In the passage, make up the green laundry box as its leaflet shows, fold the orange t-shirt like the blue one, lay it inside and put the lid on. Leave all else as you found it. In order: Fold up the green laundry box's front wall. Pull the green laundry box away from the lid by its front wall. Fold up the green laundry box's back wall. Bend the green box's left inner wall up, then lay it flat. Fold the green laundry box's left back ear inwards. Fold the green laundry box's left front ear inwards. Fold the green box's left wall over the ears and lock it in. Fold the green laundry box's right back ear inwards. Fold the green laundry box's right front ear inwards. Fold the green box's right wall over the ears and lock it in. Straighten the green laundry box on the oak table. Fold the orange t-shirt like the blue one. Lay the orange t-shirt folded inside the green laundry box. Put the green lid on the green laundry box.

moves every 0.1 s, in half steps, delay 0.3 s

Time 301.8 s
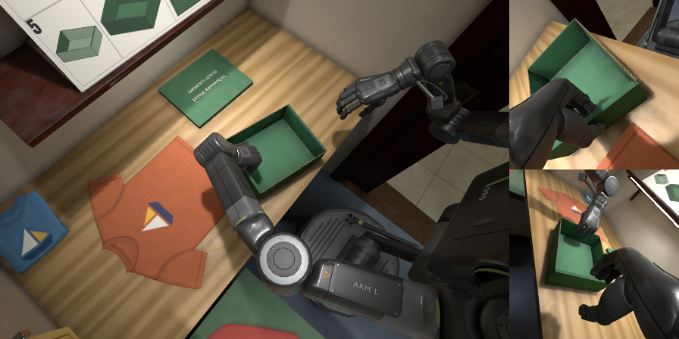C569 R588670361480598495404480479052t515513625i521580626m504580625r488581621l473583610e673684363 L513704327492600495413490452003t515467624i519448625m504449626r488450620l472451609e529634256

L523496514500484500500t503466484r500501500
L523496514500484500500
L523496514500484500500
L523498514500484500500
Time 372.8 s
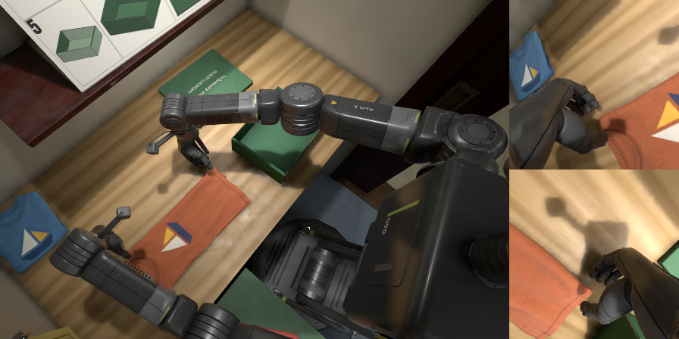C569 R481703332560568458445573540042t515519625i521575625m504575625r487575622l472577609e543639342 L430699268528593476572463441041t515481625i521425626m504425625r487424622l473422609e497659224

R497478496509490515500 L492462477515500518500l500494500
R501480494506490513500 L492462475516500520500
R501480492506490513500 L492464477516500520500
R501482494506490513500 L492464475516500520500
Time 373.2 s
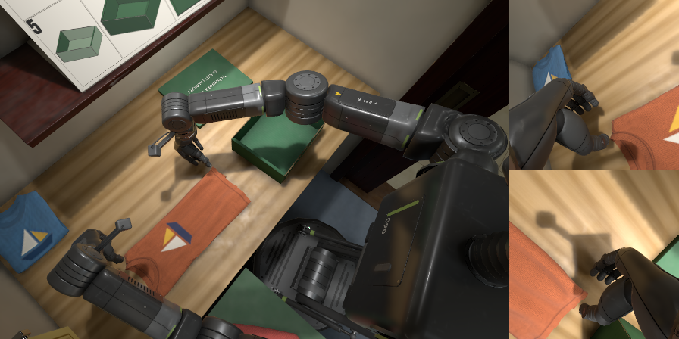C569 R479700332555576467435565540050t515514625i521579625m504579625r487580622l472582609e546636348 L427692266516598487575480438052t515486625i521419626m504419625r487419622l473417610e499664218

R499482494507490515500 L492464477516500520500
R499482494507490515500 L492464477516500520500
R501484494506492511500 L495470483513500514500
L498482490507500507500
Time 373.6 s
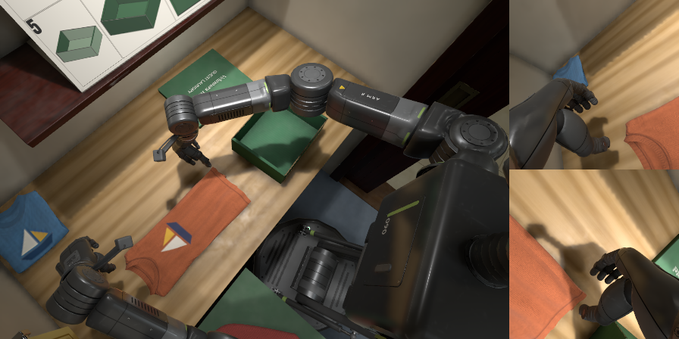C569 R478696331550583474427556538051t515514625i521580625m504580625r487580622l472582609e548636353 L425685262502600498577497436057t515489625i521417626m504417625r487416622l473415610e501668211

hold
hold
hold
hold
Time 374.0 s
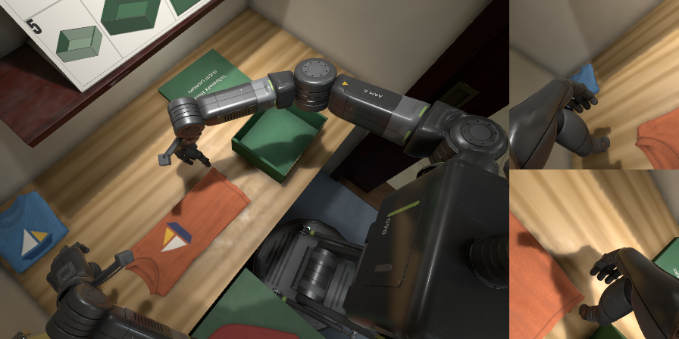C569 R478694330546586479422550536051t515514625i521580625m504580625r487580622l472582609e550635356 L423680259494600505577508436057t515489625i521417626m504417625r487416622l473415610e503670206

hold
hold
R502498502 L502498502
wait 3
R501496484501488506500t500497500i500503500m500503500r500503500l501503500
R499496468502476512500
R499496460501468516500
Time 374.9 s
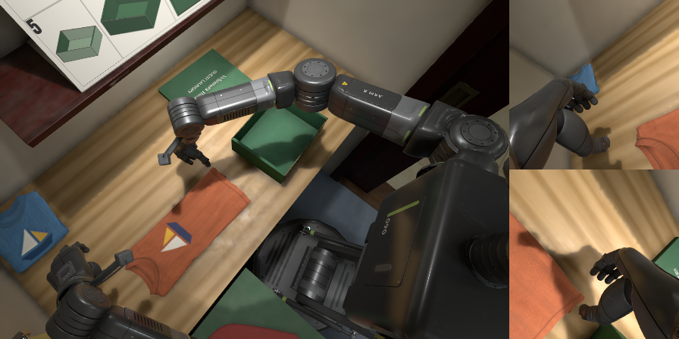C569 R477695330546586479422550536051t515514625i521580625m504580625r487580622l472582609e550635356 L423681259494600505577508436057t515489625i521417626m504417625r487416622l473415610e503670206

R499496460501468516500
R500494462501470516500
R497496460501470516500
R498496462501468516500
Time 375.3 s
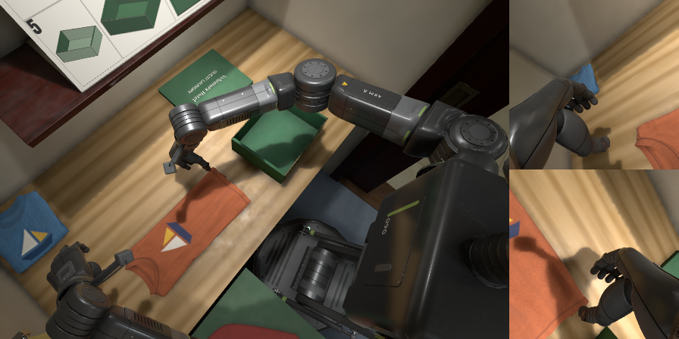C569 R477694326543589486414545526057t514511625i521583625m504583625r487583622l473585609e551636356 L423681259494600505577508436057t515489625i521417626m504417625r487416622l473415610e503670206

R499496460501468516500
R500496462503470516500e500500500
R499496460501470516500
R499494460501470516500
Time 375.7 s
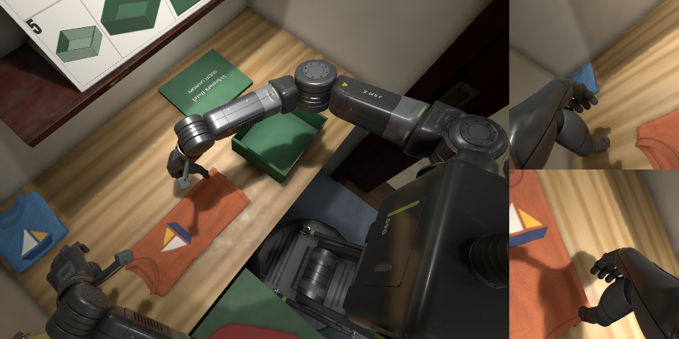C569 R475694318535594495407535507057t514511625i521583625m504583625r487583622l473585609e551637357 L423681259494600505577508436057t515489625i521417626m504417625r487416622l473415610e503670206

R500496462501468516500
R500502464498470514500
R502508463496470511500
R502510463495470509500
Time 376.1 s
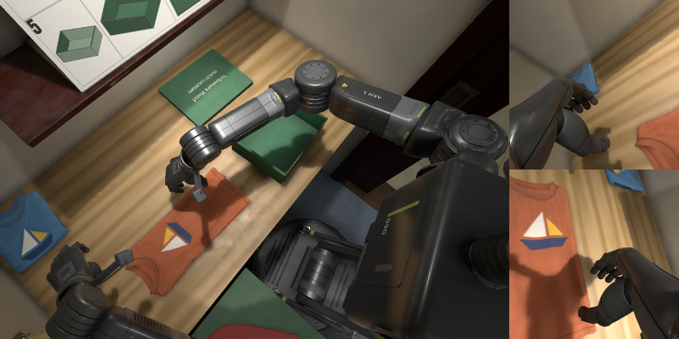C569 R474694310525597502404525487057t514511625i521583625m504583625r487583622l473585609e552637357 L423681259494600505577508436057t515489625i521417626m504417625r487416622l473415610e503670206

R502510463495470509500
R502510463493470509500
R502512465493470509500
R502512463495470509500
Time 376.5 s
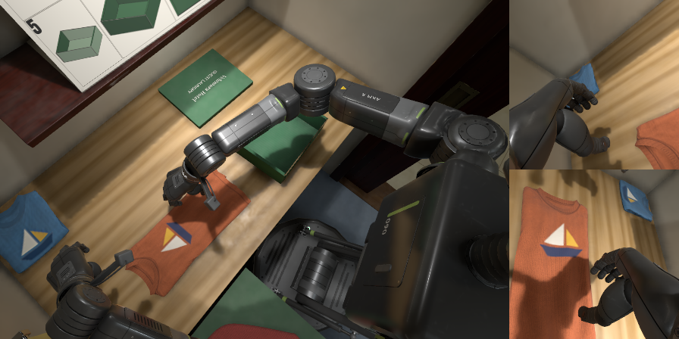C569 R474695303516599505407517466057t514511625i521583625m504583625r487583622l473585609e552640356 L423681259494600505577508436057t515489625i521417626m504417625r487416622l473415610e503670207

R502512465496470511500
R502510465496470511500e496508489
R502514465493470509500
R504528463493468507500
